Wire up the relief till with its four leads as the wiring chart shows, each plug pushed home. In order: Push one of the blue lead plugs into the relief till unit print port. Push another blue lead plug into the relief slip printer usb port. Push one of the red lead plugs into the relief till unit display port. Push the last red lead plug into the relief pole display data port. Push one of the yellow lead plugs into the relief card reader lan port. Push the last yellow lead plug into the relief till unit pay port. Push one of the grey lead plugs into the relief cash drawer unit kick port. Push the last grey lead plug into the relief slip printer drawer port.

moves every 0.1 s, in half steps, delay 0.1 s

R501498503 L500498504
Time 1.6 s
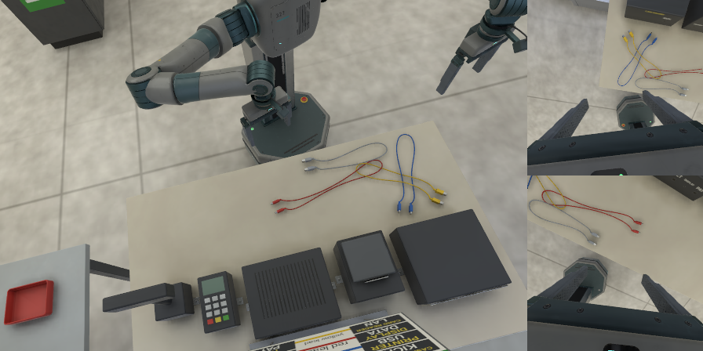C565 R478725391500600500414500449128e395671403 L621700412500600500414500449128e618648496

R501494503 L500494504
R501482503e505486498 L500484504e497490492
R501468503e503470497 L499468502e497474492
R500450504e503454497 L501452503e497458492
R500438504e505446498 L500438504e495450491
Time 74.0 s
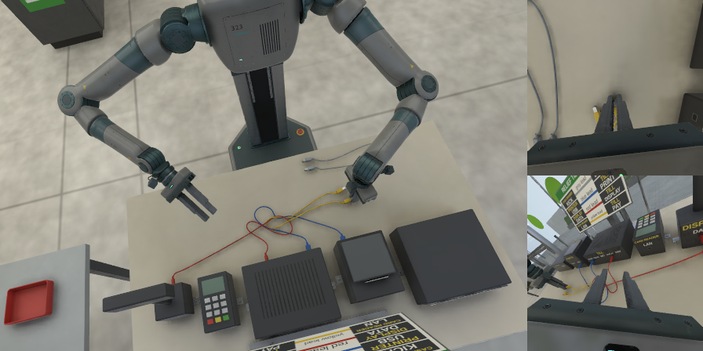C565 R426751329568544441430564468036e315704421 L552787353500600500537500407007e600720423

hold
L500498502
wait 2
L502484502
L500468502498500500500
L492444499496504502500
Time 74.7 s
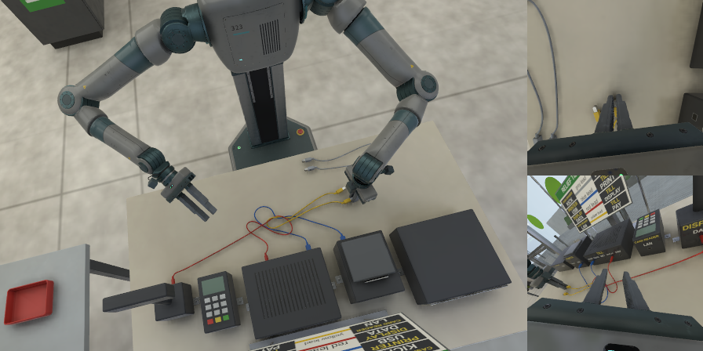C565 R426751329568544441430564468036e315704421 L551787353500600500537500407007e600720423

L476430494494510503500e505470484
L441432481485524507500
L406444469475538510500
L371460460467554513500
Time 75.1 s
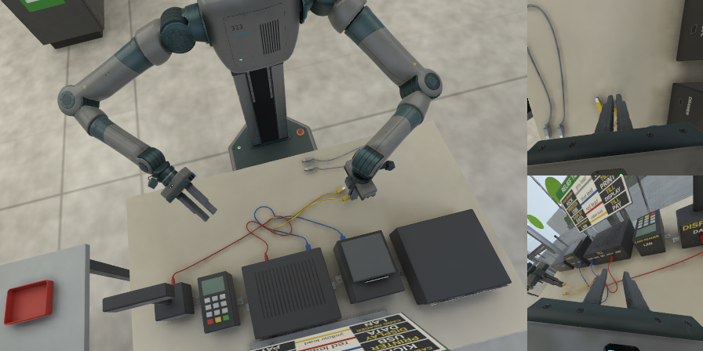C565 R426751329568544441430564468036e315704421 L548777351498600496532497405007e601716421

L352468453460562517500e461514468
L342472452458566516500e457516468
L338472451458566518500e453518468
L342470454458564518500e451520469
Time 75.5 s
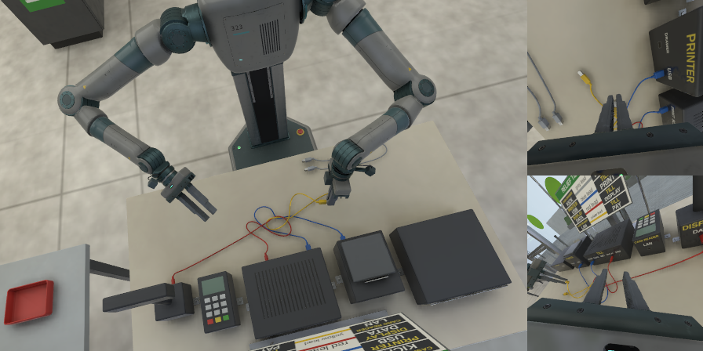C565 R426752329568544441430564468036e315704421 L524771343486597478500478402007e596717415

R504498504500500500495 L347472456460562519500e450522471
R511498511 L345472458458562518500e446522471
R524498520 L341472458458564518500
R549500537 L339470459458566518500
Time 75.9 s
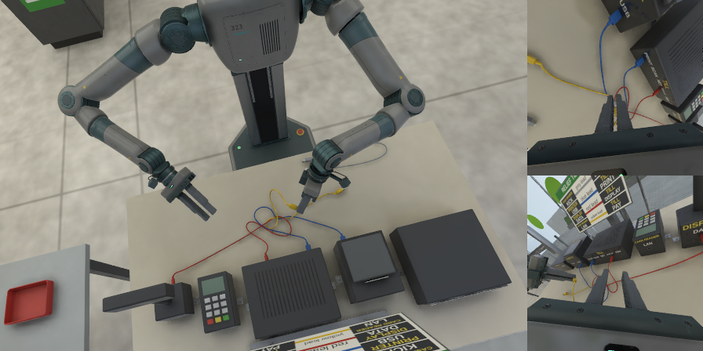C565 R426752329568544441430564468031e315704421 L498767335467588465469455416007e587720410

R570502546 L339468459456566518500
R579506539 L341470462458566518500e425510459
R576512521 L349472464460562517500e421504459
R565518496 L378476471467550513500e433498464
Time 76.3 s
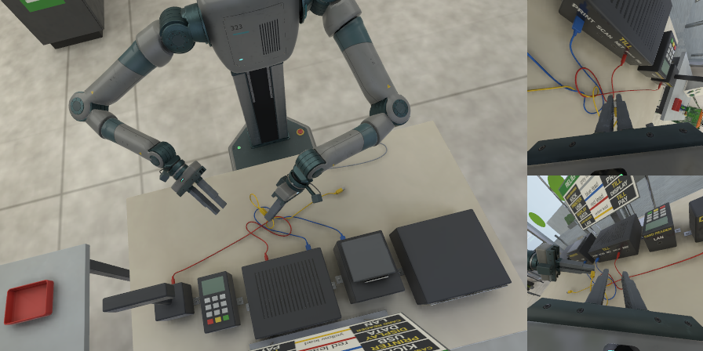C565 R436752336568544441430564468031e319715422 L470762328444574463447434446007e575723404

R554522481 L411480480475536512500
R543522474 L453488490485520507500
R536518475
R528514482
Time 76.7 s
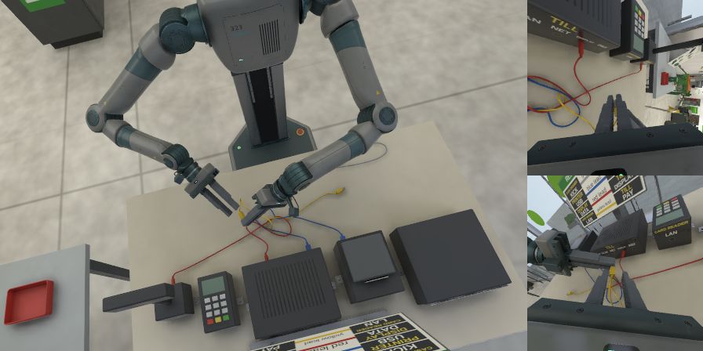C565 R445756333568544441430564468031e328726418 L452759324431565468442424472007e565723398

R519510488
hold
R504500498500500500469
hold
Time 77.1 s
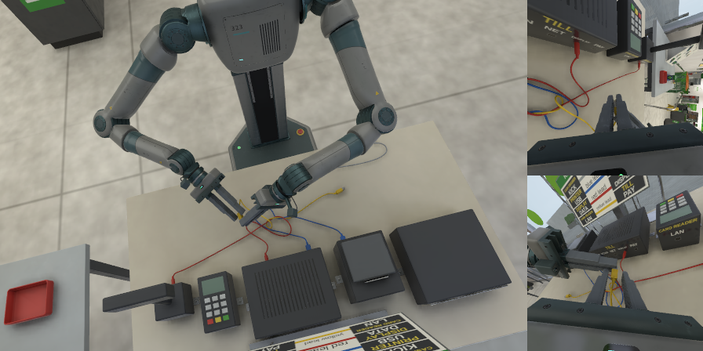C565 R449758330568544441430564468031e332730415 L452759324430564468442423473007e565723398

hold
hold
hold
hold
L502498504498500500519
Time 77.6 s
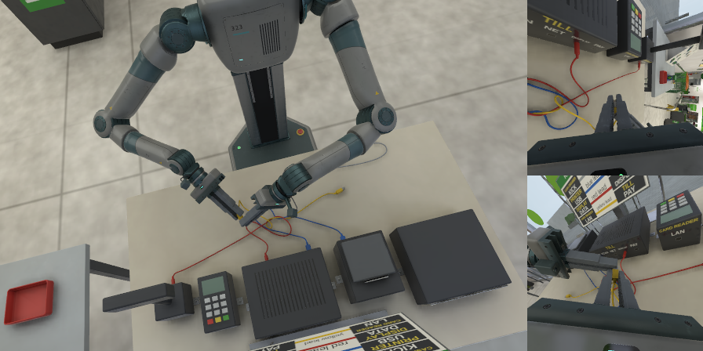C565 R449758330568544441430564467014e332730415 L452759323430564468442423473007e565723398

hold
hold
hold
L506494503
L512488505
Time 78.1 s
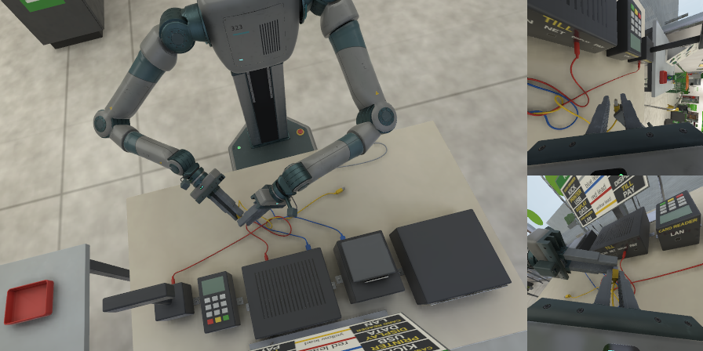C565 R449758330568544441430564468014e332730415 L452759324431564467442423473026e565723399

R496502496497502506500 L529478509500500498500
R487506485495506516500 L549470514503500494500
R473514461489510533500 L578470521506498482500
R456522436481516553500 L610476532507498468500
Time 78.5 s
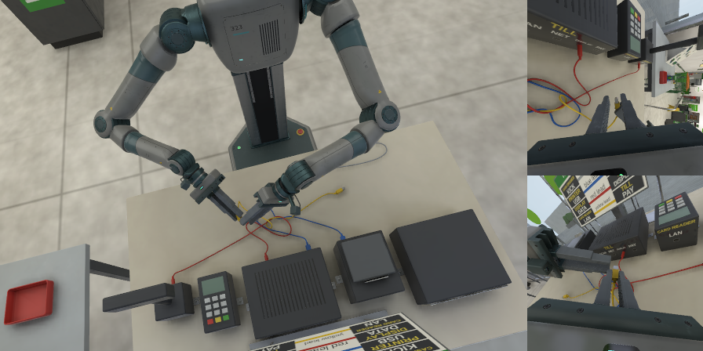C565 R448759329566546440428561468014e332730415 L456756324431565467441424473026e569722399

R441528416476522568500 L635484536510496453500e567416494
R434530410475524574500 L653492542513494443500e561406491
R438530412478524570500 L661494543514494437500e553402491
R449534415481520559500 L669496545516494435500e545408494
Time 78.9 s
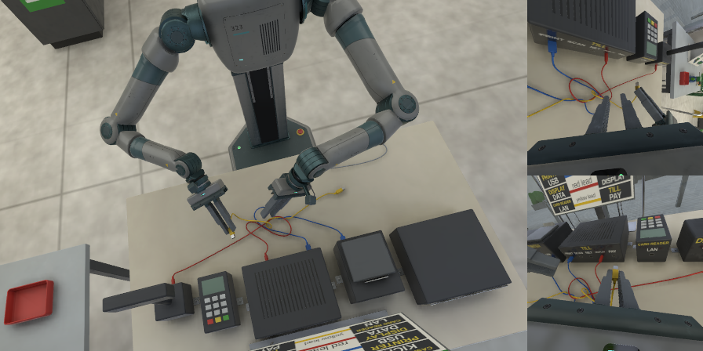C565 R440764316542556428409529470014e339733408 L476753330449580469426441468026e580710399

R468534431486514541500 L669494545516494433500e535412493
R486530451492508523500 L665492545516492435500e527420494
R498522474 L643490541513494443500e518436496
R501510488 L612490532510496455500e512452497
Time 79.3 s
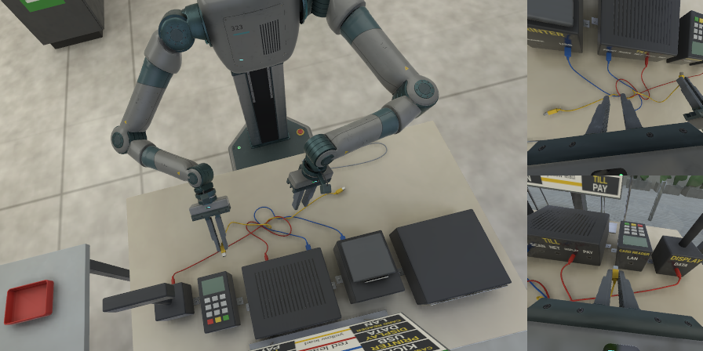C565 R433770303519558421403501477014e348737401 L504753337483595475412474461026e587695399

L574494523507498470500e504468496
L539496512506498482500e500482496
L516498505503498492500
hold
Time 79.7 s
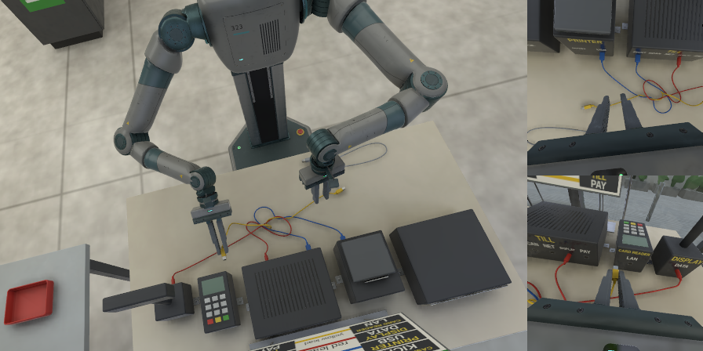C565 R433771302518557420402500478014e349738401 L519752341503598480409494459026e589689399

hold
hold
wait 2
R494502495
R485508487
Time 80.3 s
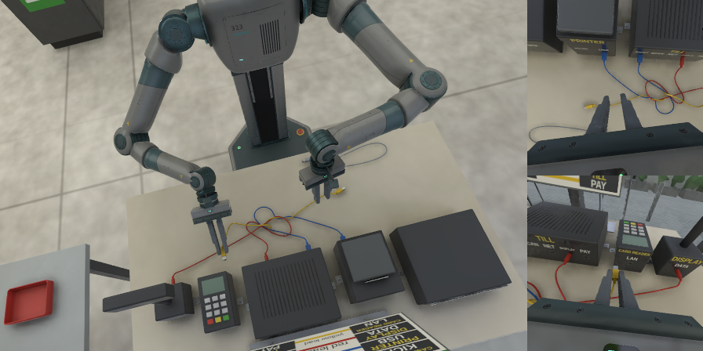C565 R433771302518557420402500478014e349738401 L519752341504598480409496458026e589688398

R472514475
R465520469
R461522462e488486497
R465520463e491486493
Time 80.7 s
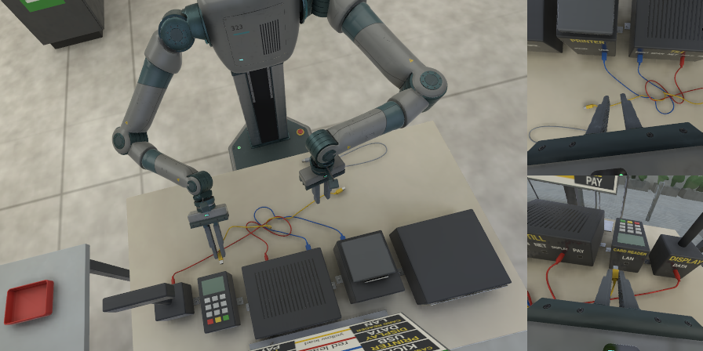C565 R429774298518557420402500478014e348737401 L519752341504598480409496458026e589688398

R475512470
R488506481
R497502490500500500500
hold
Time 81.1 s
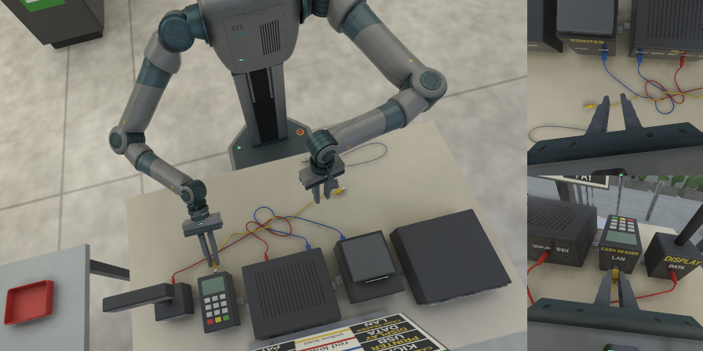C565 R424777292518557420402500478014e346735400 L519752341504598480409496458026e589688398

hold
hold
R500498498
R500500496
R501502492
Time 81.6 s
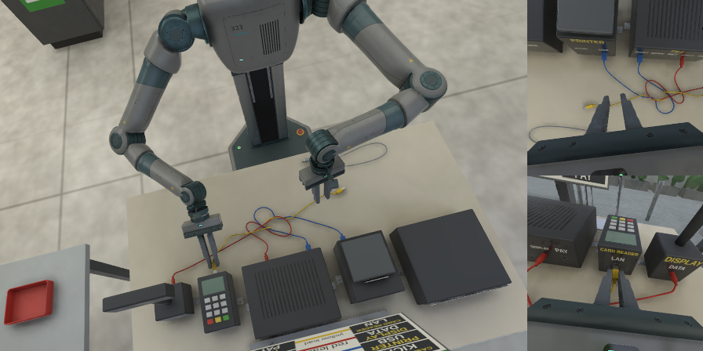C565 R424777291518557420402500478014e347735400 L519752341504598480409496458026e589688398

R501502490
R503500486
R503498484
R505496484
